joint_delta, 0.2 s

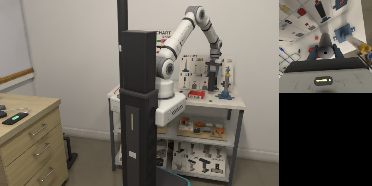R joints 9 43 87 1 51 -9, 661 -96 159, 0 1 -100, -2 -100 -1, 50. Torso joints 488. Base. Camera -992 -608 606, 76 55 -34, 58 -81 0

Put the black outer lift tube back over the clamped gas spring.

R503463480499557498490 B500500500
